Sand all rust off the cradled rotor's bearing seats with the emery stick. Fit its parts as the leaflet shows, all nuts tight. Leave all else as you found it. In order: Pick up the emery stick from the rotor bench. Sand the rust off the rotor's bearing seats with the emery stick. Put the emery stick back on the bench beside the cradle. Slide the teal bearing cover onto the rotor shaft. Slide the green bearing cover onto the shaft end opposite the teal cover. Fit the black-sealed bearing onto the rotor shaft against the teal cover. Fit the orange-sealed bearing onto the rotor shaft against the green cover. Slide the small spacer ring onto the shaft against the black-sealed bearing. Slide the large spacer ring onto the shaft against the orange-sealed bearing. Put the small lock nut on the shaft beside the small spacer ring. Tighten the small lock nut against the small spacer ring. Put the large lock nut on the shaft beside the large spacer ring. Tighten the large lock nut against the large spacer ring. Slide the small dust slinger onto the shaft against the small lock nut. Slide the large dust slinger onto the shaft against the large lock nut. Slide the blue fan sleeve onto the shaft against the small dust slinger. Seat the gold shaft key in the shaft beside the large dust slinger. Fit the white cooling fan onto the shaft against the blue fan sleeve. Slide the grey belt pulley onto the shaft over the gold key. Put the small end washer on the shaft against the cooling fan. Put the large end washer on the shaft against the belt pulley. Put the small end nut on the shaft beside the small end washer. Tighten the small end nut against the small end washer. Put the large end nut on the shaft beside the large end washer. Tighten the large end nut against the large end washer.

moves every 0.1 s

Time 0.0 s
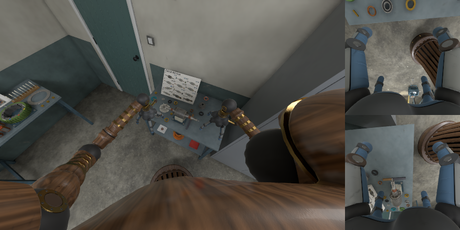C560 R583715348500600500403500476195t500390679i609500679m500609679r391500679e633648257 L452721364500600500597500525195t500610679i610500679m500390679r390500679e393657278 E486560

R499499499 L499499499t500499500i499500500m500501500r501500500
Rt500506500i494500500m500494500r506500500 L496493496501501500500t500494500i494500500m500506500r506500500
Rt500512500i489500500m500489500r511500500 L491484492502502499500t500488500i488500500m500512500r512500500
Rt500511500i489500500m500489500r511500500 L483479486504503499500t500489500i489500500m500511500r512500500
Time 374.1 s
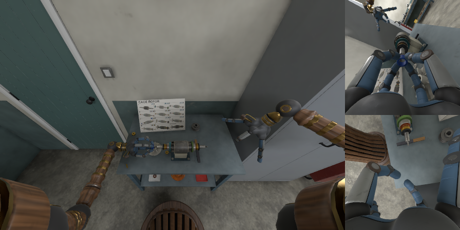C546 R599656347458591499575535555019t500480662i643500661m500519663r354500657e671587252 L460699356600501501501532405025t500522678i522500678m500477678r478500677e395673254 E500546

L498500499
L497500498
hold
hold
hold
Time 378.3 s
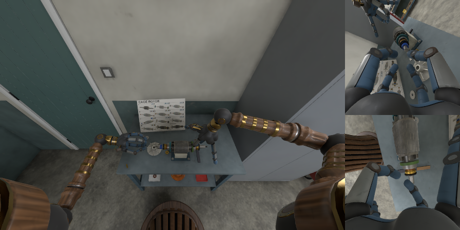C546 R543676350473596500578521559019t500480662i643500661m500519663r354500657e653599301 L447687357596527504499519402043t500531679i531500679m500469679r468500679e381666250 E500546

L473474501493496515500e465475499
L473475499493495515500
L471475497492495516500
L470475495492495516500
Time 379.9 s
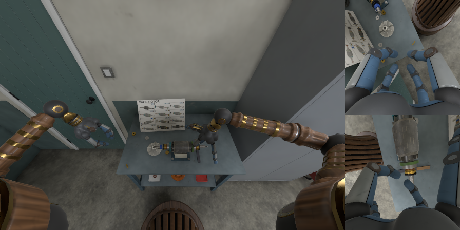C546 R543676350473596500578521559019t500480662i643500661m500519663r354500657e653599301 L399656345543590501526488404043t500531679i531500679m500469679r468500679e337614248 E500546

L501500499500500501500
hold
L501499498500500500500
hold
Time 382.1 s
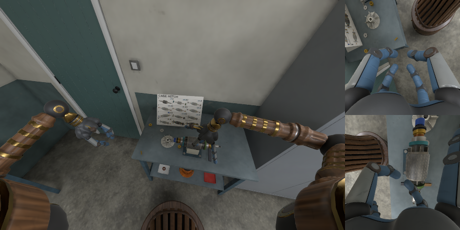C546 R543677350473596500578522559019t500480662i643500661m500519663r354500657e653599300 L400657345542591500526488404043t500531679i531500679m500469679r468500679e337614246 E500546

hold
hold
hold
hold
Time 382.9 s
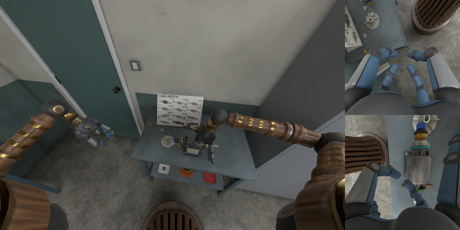C546 R538678351475597501579520557019t500480662i643500661m500519663r354500657e649601306 L400656345542591501526488404043t500531679i531500679m500469679r468500679e337614248 E500546

R455517503501503497500e464516539
R452518504501503497500e458515541
R452518504500503497500e455516538
R452518504499503497500e453516535
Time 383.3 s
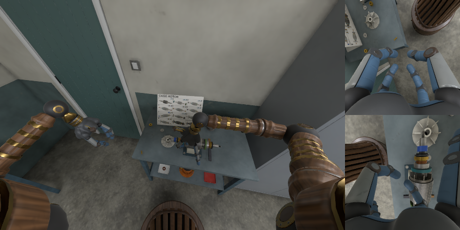C546 R521685352479598502582517555019t500480662i643500661m500519663r354500657e632608322 L400656345542591500526488404043t500531679i531500679m500469679r468500679e338614248 E500546

R452518504499503497500e450517532
R453518505498503497500e449515529
R453518505498503497500e447513526
R453518505498503497500e446511523
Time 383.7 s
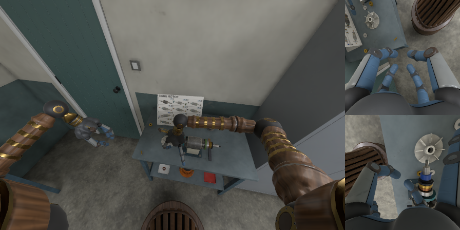C546 R497695355485599499586514549019t500480662i643500661m500519663r354500657e609615335 L400656345542591500526488404043t500531679i531500679m500469679r468500679e338614247 E500546

R452517505498503497500e445510520
R452515505498504497500e444509517
R451514504499505497500e443507514
R450513503500506497500e442506510
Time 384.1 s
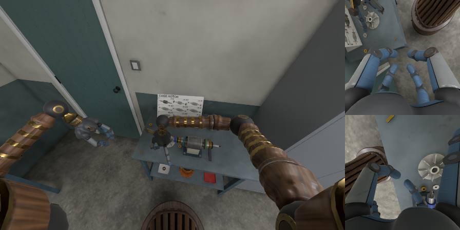C546 R476702357491599495590510543019t500480662i643500661m500519663r354500657e584618343 L400656345542591500526488404043t500531679i531500679m500469679r468500679e338614247 E500546

R450511502501506497500e441505507
R450510502502507497500e441503504
R450510502503508497500e440501501
R451512502503508497500e440501497
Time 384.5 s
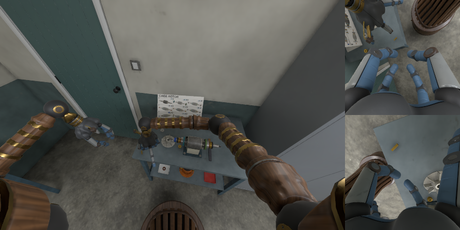C546 R454708358497600497594504534019t500480662i643500661m500519663r354500657e558619344 L400656345542591500526488404043t500531679i531500679m500469679r468500679e338614247 E500546

R454515501503507498500e443503493
R468516500503505499500e459504492
R483514500502503500500e475504493
R495507501
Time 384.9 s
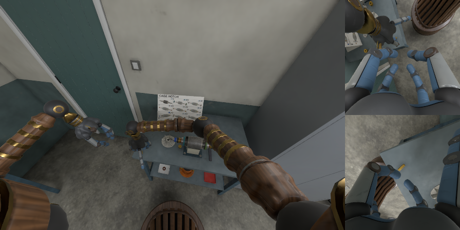C546 R440715358501600499597500526019t500480662i643500661m500519663r354500657e540621341 L401657345542591500526488404043t500531679i531500679m500469679r468500679e339614248 E500546

hold
hold
R501499499501500500500
hold
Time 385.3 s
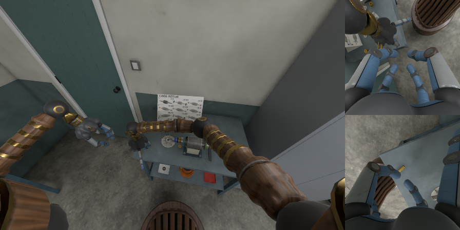C546 R439716359500600500597500526019t500480662i643500661m500519663r354500657e539621341 L401657345542591501526488404043t500531679i531500679m500469679r468500679e338614247 E500546

hold
hold
hold
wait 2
R499509499500498500500
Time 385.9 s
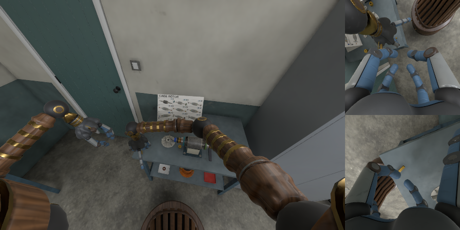C546 R439716359500600500597500526019t500480662i643500661m500519663r354500657e539621341 L401657345542591501526488404043t500531679i531500679m500469679r468500679e338614247 E500546

R498520498500497500500
R499525497500497500500
R500522498
R501515499e494505496
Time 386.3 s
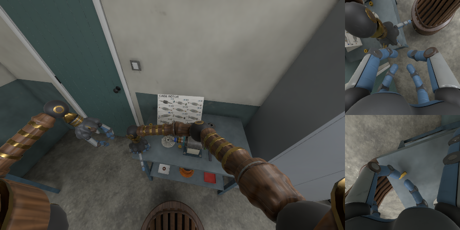C546 R438726358501600500596500529019t500480662i643500661m500519663r354500657e536625338 L401657345542591501526488404043t500531679i531500679m500469679r468500679e339614248 E500546

R501507499e495500499
R501502499
hold
hold
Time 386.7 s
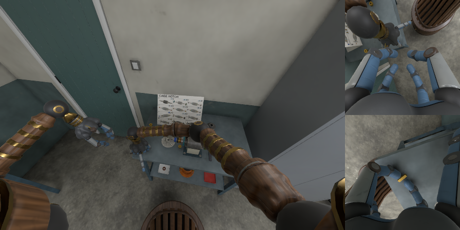C546 R438728358500600500596500529019t500480662i643500661m500519663r354500657e536625338 L401656345542591501526488404043t500531679i531500679m500469679r468500679e338614248 E500546

Rt500502500i503500497m500497500
Rt500505500m500495500
Rm500495500
Rt500505501m500495500
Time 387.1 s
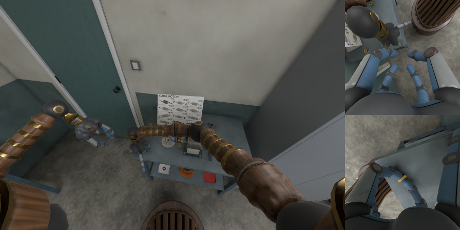C546 R438728358500600500596500529010t500485663i642500661m500515663r354500657e536625338 L401656345542591501526488404043t500531679i531500679m500469679r468500679e338614248 E500546

Rt500505501m500495500
Rt500505500m500495500
Rt500506500m500494500
Rt500502498m500497497r501500501
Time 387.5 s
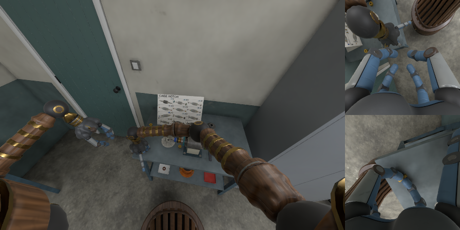C546 R438727358500600500596500529003t500489664i642500661m500511664r354500657e536625338 L401656345542591501526488404043t500531679i531500679m500469679r468500679e338614248 E500546

Rt500503496i500500499m500495494r505500504
Ri496500503r507500506
R501499499t500504498i495500504m500494497r508500506
R501497499i497500503r508500506
